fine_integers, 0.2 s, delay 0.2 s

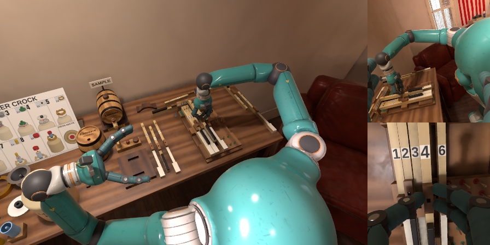R 522 -119 106, 6 -6 -100, -10 -99 5, 8, tips 0 -13 145, 12 12 147, -12 12 146. L 279 273 392, -8 -99 -7, -93 10 -35, 126, tips 0 75 145, 12 -74 147, -12 -74 147. Base. Camera -67 315 893, 57 -32 -75, -49 -87 0
52225,-11905,10648,30834,-1587,987,793,0,-1318,14500,1152,1174,14655,-1151,1196,14620,27913,27271,39242,9897,-15539,13744,12610,0,7514,14544,1151,-7409,14653,-1151,-7409,14653,0,0,0

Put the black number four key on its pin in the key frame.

52223,-11849,9197,30770,-1601,1658,0,0,-119,13998,1151,189,14267,-1151,307,14258,27895,27283,39281,9895,-15541,13746,12610,0,7516,14543,1151,-7410,14652,-1152,-7410,14652,1,1,0
